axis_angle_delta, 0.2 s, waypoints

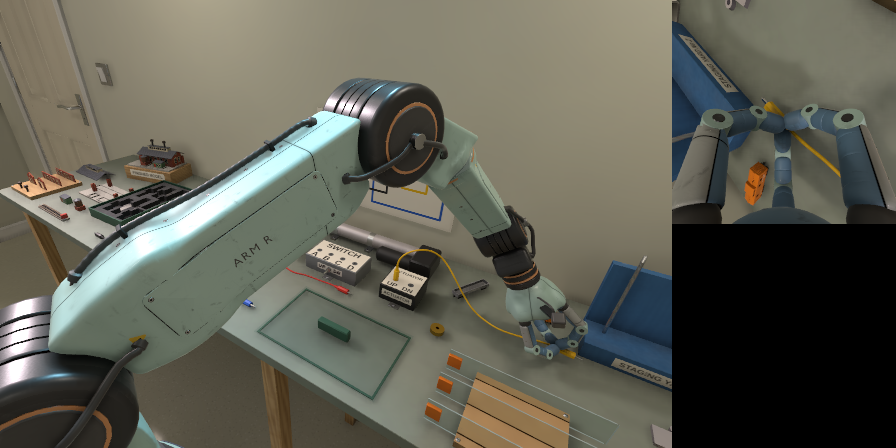R 544 -404 886, 2 -60 -80, -3 80 -60, 2, tips 0 -8 130, 8 4 132, -10 4 132. Base. Camera -55 -287 1391, 74 45 -49, 53 -85 2

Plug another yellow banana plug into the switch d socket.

position: 0.0 0.0 4.0; rotation: -0.95 -0.22 -0.24 0.3; gripper: 0.0; thumb: 0.0 0.6 -0.3; index: -1.3 -0.7 -1.1; middle: 1.3 -0.6 -0.9
base: 0.0 0.0 0.0
